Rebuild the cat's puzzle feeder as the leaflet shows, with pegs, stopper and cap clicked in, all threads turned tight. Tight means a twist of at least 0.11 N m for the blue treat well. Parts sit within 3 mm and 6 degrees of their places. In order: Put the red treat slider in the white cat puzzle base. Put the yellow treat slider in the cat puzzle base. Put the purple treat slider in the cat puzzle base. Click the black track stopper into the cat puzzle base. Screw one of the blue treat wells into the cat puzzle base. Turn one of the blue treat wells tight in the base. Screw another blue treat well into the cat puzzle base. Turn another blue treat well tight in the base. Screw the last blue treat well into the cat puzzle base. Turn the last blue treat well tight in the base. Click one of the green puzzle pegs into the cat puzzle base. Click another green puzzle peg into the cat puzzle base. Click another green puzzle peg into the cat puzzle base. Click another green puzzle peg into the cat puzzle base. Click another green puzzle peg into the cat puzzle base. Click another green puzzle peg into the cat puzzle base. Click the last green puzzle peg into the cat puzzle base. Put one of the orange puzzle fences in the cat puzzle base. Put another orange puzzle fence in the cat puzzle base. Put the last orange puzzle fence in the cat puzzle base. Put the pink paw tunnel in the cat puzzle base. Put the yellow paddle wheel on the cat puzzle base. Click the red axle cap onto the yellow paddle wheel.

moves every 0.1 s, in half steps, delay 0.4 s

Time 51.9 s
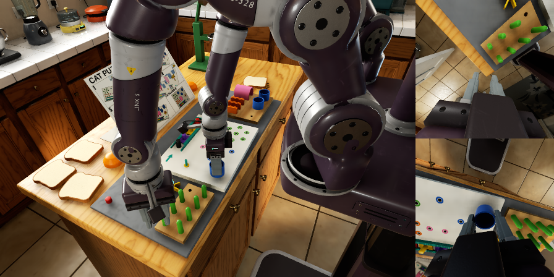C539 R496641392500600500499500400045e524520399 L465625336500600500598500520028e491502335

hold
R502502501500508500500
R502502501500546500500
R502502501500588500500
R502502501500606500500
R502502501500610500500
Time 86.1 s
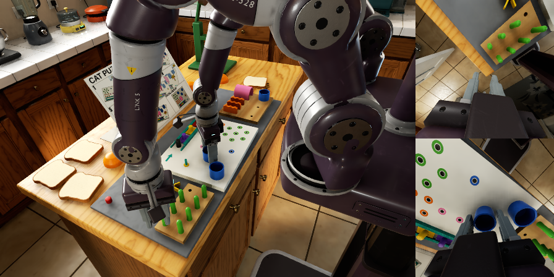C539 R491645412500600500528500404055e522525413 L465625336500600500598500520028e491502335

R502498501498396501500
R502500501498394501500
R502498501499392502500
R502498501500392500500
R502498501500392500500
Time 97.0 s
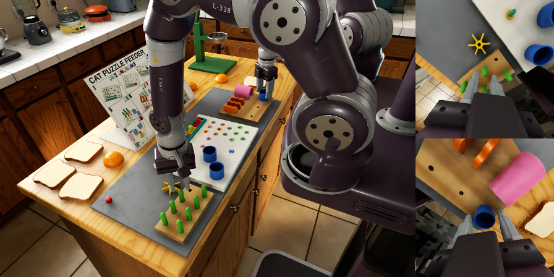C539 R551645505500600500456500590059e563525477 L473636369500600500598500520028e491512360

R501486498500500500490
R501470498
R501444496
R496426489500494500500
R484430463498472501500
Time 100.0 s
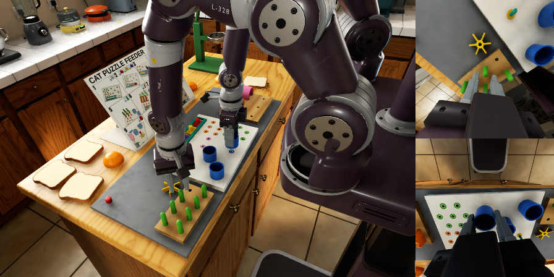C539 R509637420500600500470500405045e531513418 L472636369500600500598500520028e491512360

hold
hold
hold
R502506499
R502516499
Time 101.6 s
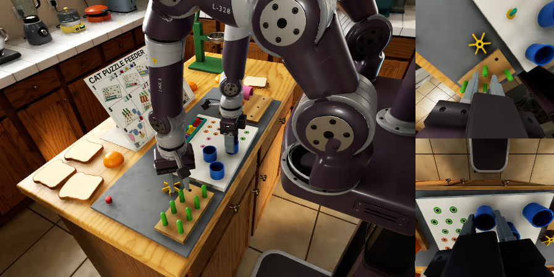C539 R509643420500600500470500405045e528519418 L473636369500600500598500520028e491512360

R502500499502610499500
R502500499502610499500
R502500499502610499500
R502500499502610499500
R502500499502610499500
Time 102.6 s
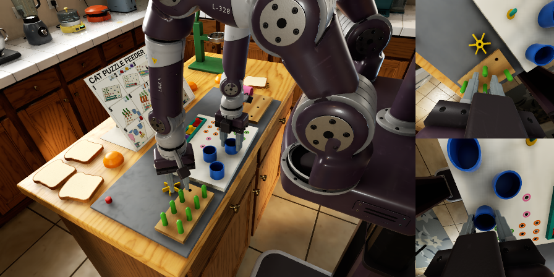C539 R509644420499600499419499558045e527519419 L473636369500600500598500520028e491512360

R502500499501612498500
R502500499499612498500
R502500499499610498500
R502500499499610498500
R502500499499610498500e502504499 Le498500501
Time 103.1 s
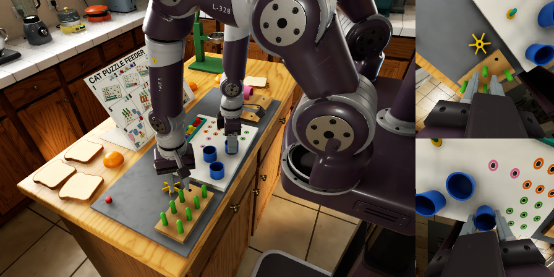C539 R509644420499600500508500600045e527519418 L473636369500600500598500520028e491512360

R502500499499612498500
R502500499499612498500
R502500499499610498500
R502500499499610498500
R502500499499610498500
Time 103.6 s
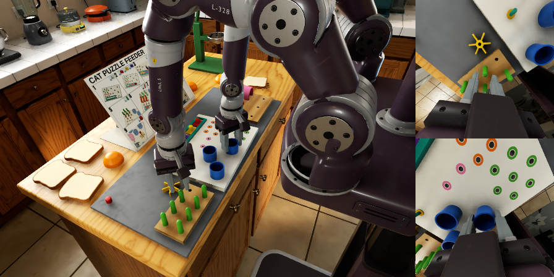C539 R509644420499600500589501545045e527519418 L473636369500600500598500520028e490512360

R502500499499610498500e504504499 Le498500501
R502500499499610498500
R502500499499610498500
R502500499499604498500
R502500499499566498500
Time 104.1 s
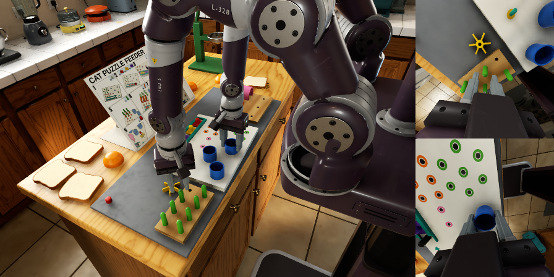C539 R509644420499600500584501446045e526519419 L473636369500600500598500520028e490512360

hold
hold
R502500499500500500500
hold
hold
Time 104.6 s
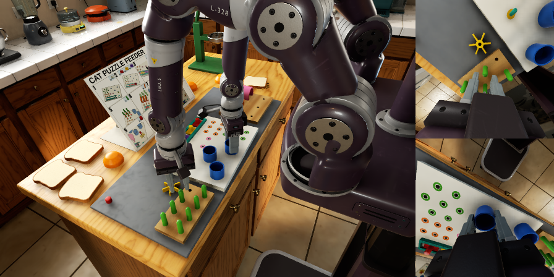C539 R509644420499600500519500402045e526519418 L473636369500600500598500520028e490511360

R502500499500500500510
hold
hold
hold
R502498499500492500500
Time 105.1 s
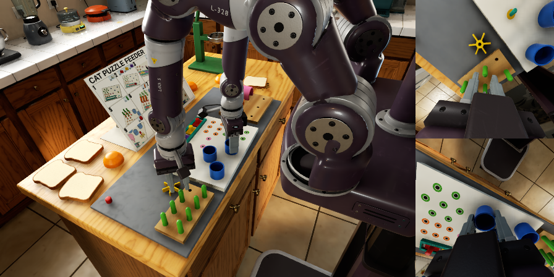C539 R509644420499600500519500402046e526519418 L473636369500600500598500520028e490511360

R502498499500454500500
R502498501500414500500
R502500501500396500500
R502500499498394501500
R502498499498392501500
R504498501500392500500
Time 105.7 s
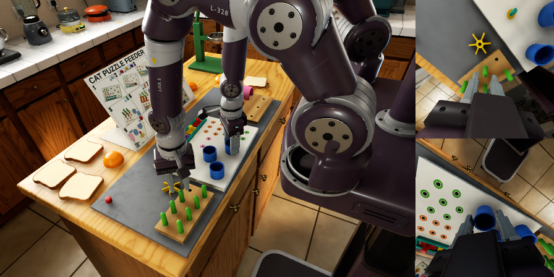C539 R509644420500600500533500405055e526519418 L473636369500600500598500520028e490511360

R504498501500392500500
R502498499500392500500
R502500499500392500500
R502500499499394498500
R502498499499394498500
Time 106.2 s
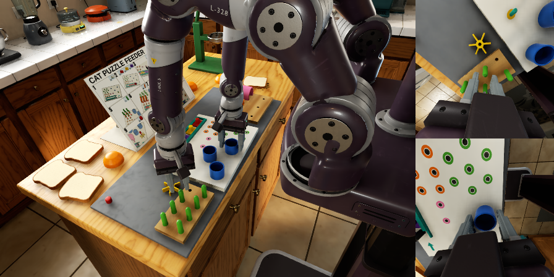C539 R509644420499600500597501476055e526519418 L473636369500600500598500520028e490511360

R502498499498392501500
R502500499498392501500
R502500501500392500500
R502498501500392500500
R502498499500392500500
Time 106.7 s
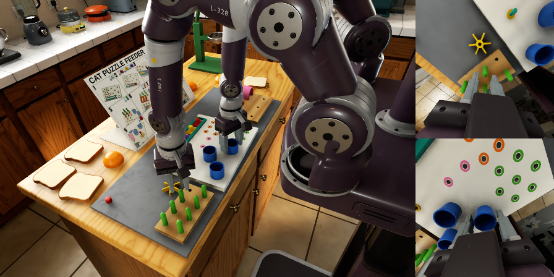C539 R509644420500600500572500569055e526519418 L473636369500600500598500520028e490511360

R502498499498392501500
R502498499498398501500
R502498501500436500500
hold
hold
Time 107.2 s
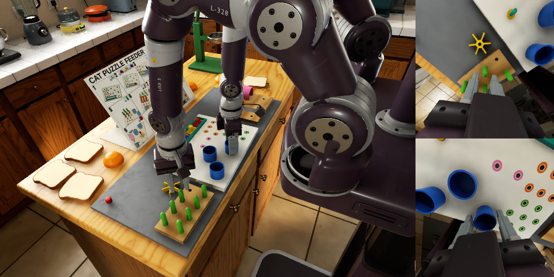C539 R509644420500600500480500598055e525519418 L473636369500600500598500520028e490511360

R502500499500500500497
hold
R502498499501500502497
hold
R504498501500500500497
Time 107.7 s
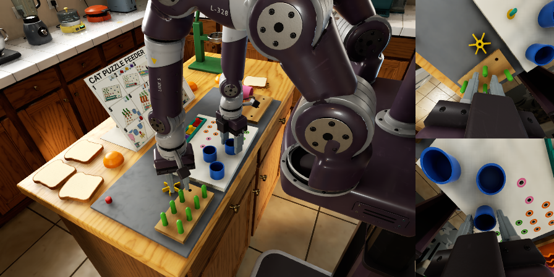C539 R509644420500600500437500577055e525519419 L473636369500600500598500520028e490511360

hold
R502498501500500500497
hold
R502498499500508500500
R502500499500546500500
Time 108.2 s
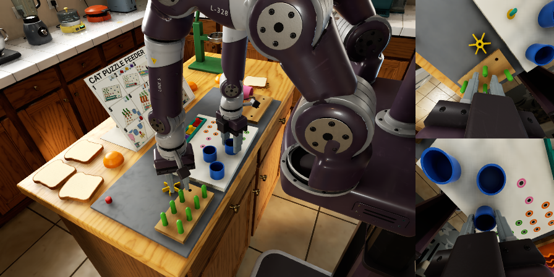C539 R509644420500600500436500577046e525519418 L473636369500600500598500520028e490511360

R502500499500586500500
R502500499500604500500
R504500499500608500500
R504500499500608500500
R504500499500608500500
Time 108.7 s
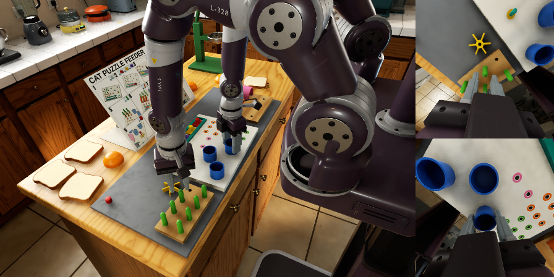C539 R509644420500600500456500590045e525519418 L473636369500600500598500520028e490511360

R504500499502608499500
R504500499502608499500
R504500499500608500500
R502500499500608500500
R502500499502608499500
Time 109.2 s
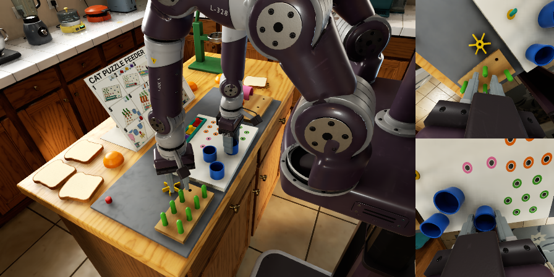C539 R509644420499600500552500585046e525519419 L473636369500600500598500520028e490511360

R502500499502608499500
R502500499500606500500
R502500499500608500500
R502500499502608499500
R502500499502608499500
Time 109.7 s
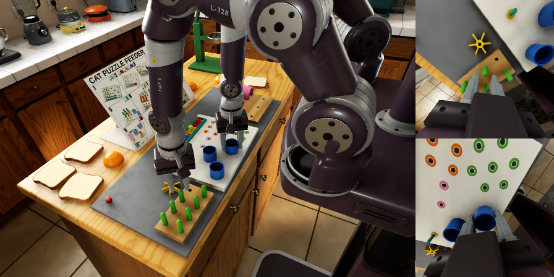C539 R509644420500600500600500501046e523519419 L473636369500600500598500520028e490511360

R502500499502608499500
R502500499502600499509
R502500499502562499500
hold
R504498499500502500500
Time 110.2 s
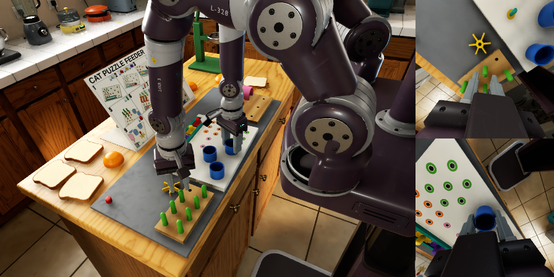C539 R509645420500600499554500416045e521519419 L473636369500600500598500520028e490511360

R502498499500492500500
R502498501500454500500
R504500501500414500500
R502500499500394500500
R502498499500392500500
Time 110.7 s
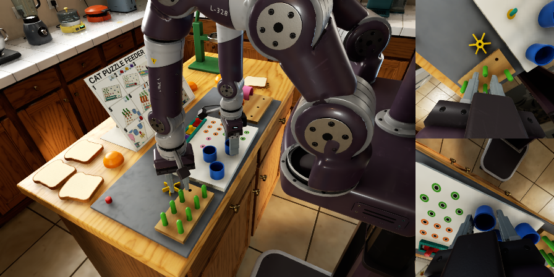C539 R509645419500600500519500402054e519518419 L473636369500600500598500520028e490511360

R502498501500392500500
R502498501500392500500
R502498499500394500500
R504500499498394501500
R504500501498394501500
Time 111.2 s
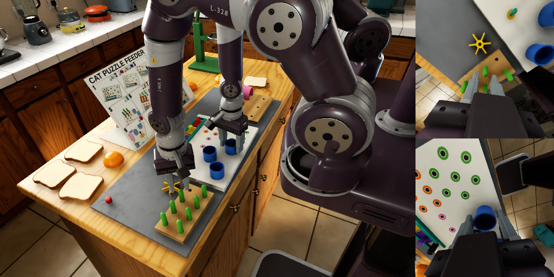C539 R509645420500600500585500448054e519518419 L473636369500600500598500520028e490511360

R502500501500394500500
R504500501500394500500
R504498499500394500500
R504498499500394500500
R504500501500394500500
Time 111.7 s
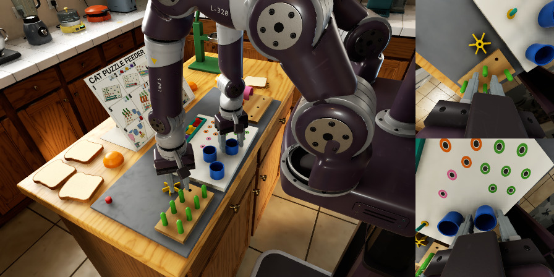C539 R509645420499600500589500545054e519518419 L473636369500600500598500520028e490511360

R502500501498394501500e497500503
R502498501498394501500e496500501
R504500501500394500500e498500499
R504500499500400500500e499502498
R504498499500438500500e560512498
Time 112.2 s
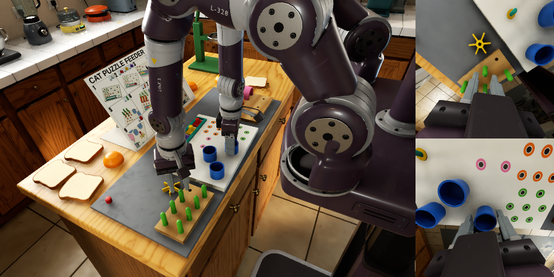C539 R509645420499600500509500600054e519518419 L473636369500600500598500520028e490511360

Re560512498
Re552512499
R504500501499496496497e546512500
Re546512500
R502498499499498496497e542510500
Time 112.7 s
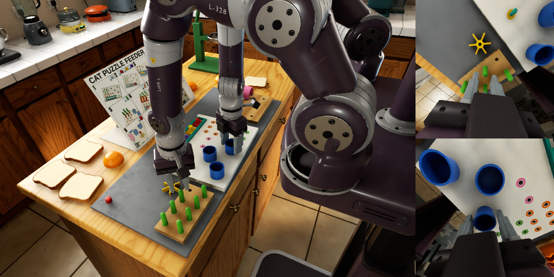C539 R509645420498600500438499578054e520518419 L473636369500600500598500520028e490511360

R502498499499498496497e538510501
R502498499499498496497e538510501
R502498499499498496497e538510501
R502498499499498496497e538510501
R502498499499498496497e538510501
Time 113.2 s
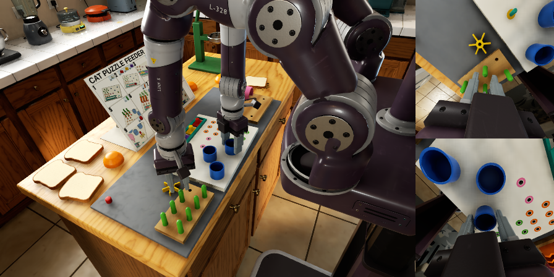C539 R509645420498600501437498578048e522519418 L473636369500600500598500520028e490511360

Re538510501
Re538510501
R502498499499504496500e538510501
R502498499499540496500
R502500499499580496500e478500503
R502500499499596498500e494502502
R502500499500600500500e500502500
R502500499500600500500e502502499
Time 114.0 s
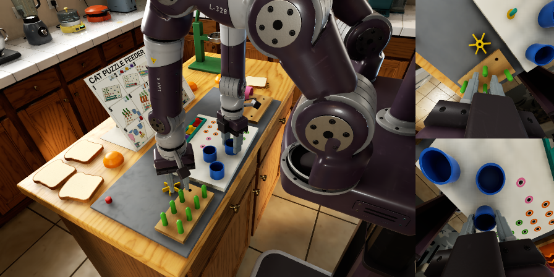C539 R509645420498600501440498580045e522519419 L473636369500600500598500520028e490511360

R502500499500600500500e502500499
R502500499500600500500e504502499
R502500499500598500500
R502500499502598499500
R502500499502598499500
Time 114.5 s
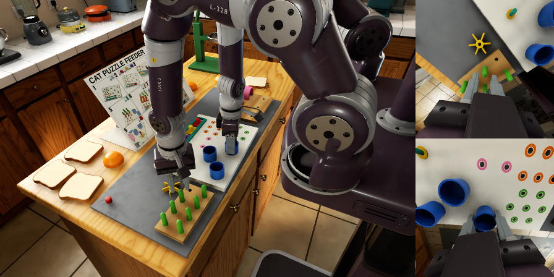C539 R509645420499600500526500596045e519518419 L473636369500600500598500520028e490511360

R502500499500598500500
R502500499500598500500
R502500499500598500500
R502500499500598500500
R502500499500598500500
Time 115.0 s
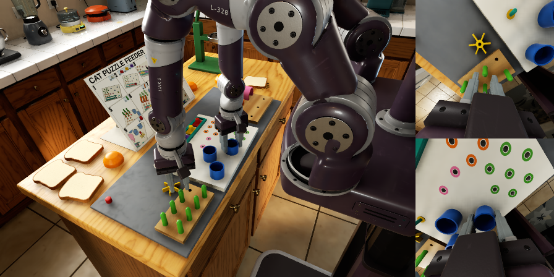C539 R509645420500600500593500536045e519519419 L473636369500600500598500520028e490511360

R502500499500598500500
R502500499500598500500
R502500499500592500500
R502500499500558500500
Re515502502
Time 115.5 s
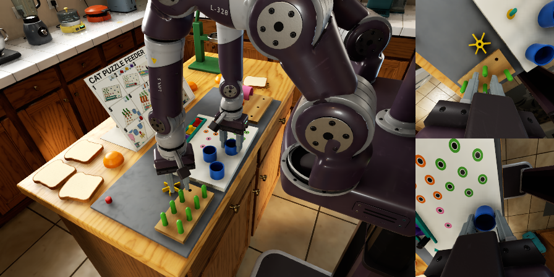C539 R509645420500600500584500446045e519519419 L473636369500600500598500520028e490511360

Re513502502
Re517504501
Re515504502
hold
hold
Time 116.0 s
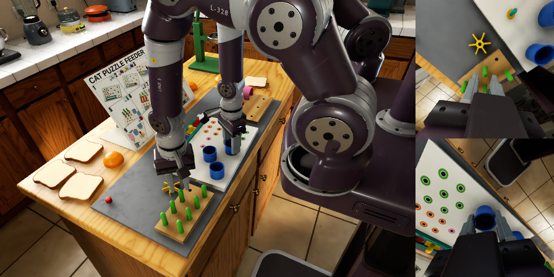C539 R509645420500600500545500411045e519519419 L473636369500600500598500520028e490511360

R502500501500526500500
R502500501500548500500
R502498499500540500500
R502498499499524498500
hold
R502498499500504500500
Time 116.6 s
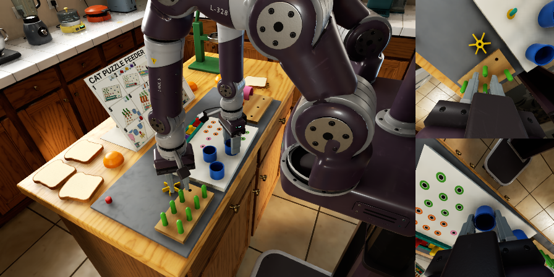C539 R509645420499600500534500406046e520519419 L473636369500600500598500520028e490511360

hold
hold
R502498499500502500490 L504508499
R502498499500502500490 L504518499
R502498499500500500490 L502526501
L502530501
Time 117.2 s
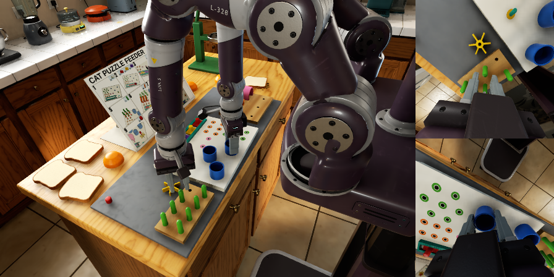C539 R509645420500600500520500402045e519519419 L473636369500600500598500520028e490511360

L502524499
L504514499
hold
hold
hold
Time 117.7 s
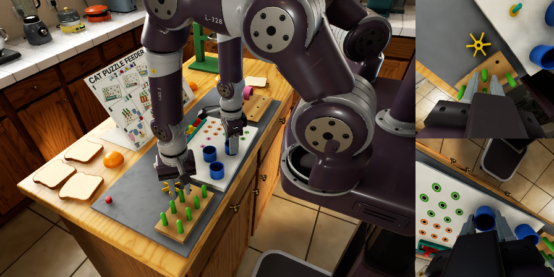C539 R509645420500600500520500402045e519519419 L473642369500600500598500520028e488516362

R502498499500502500513 L502498499500500500472
hold
R504500501500500500500
R504500501
R502496501 L502496499
R504484499 L502484499
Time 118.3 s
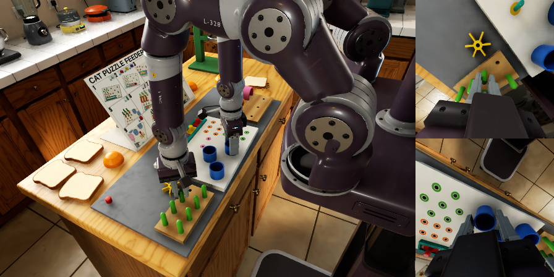C539 R509645420500600500519500402058e519519419 L473643369500600500598500520013e487518362

R506470500 L502468501
R518452511 L506442505
R535442525 L512424511
R549456535 L523438528
R556480539 L534464544
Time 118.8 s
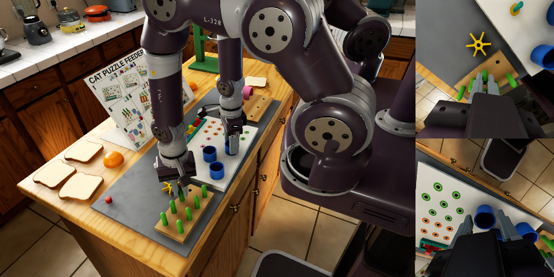C539 R509643420500600500519500402058e519517419 L473641369500600500598500520013e487517362

R559494541500500500500e516492539 L539480553
R569496548e521494554 L545488566
R586494555 L556494579
R591490564 L566496591
R591488566 L571498593
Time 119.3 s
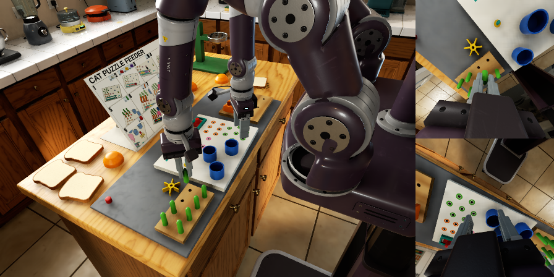C539 R519632427500600501519501402058e526506424 L478628376499600499598501520013e497505362

R591490564 L570500591
R589490565 L567500590
R589490565 L567500590503500497500
R588490563501500498500 L567498590
R586490563 L567498590
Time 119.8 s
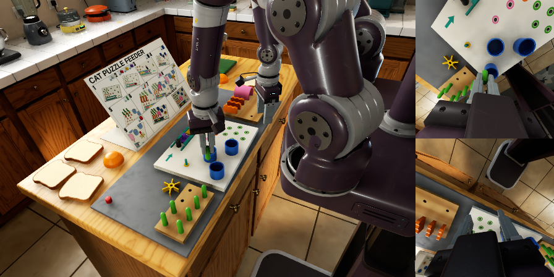C539 R542630443499600499519499402058e535504444 L494627397499600498598501520013e509504375

R586490563 L567500590
R586490563502500499500 L563504583
R586490563 L557512577
R582490563501500498500 L541520552
R575490559 L520526525
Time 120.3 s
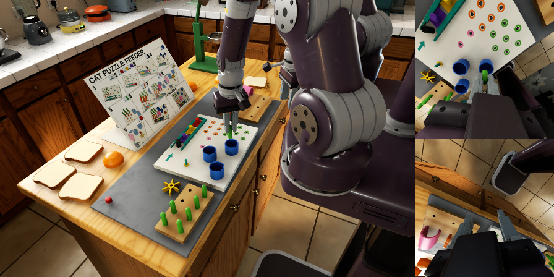C539 R566628461499600499519499402058e560502465 L511627421499600499598501520013e522508388

R558490545 L506520506
R539492530
R520494517 L499500496
hold
hold
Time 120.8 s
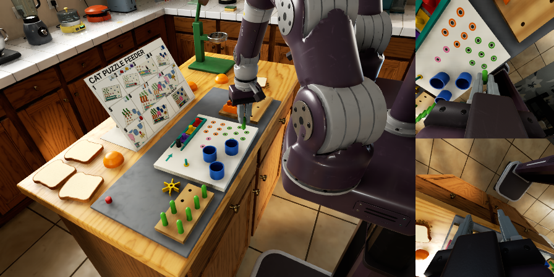C539 R588626477499600499519500402058e587499471 L522632435500600499598500520013e530516397

R500498500
hold
hold
hold
hold
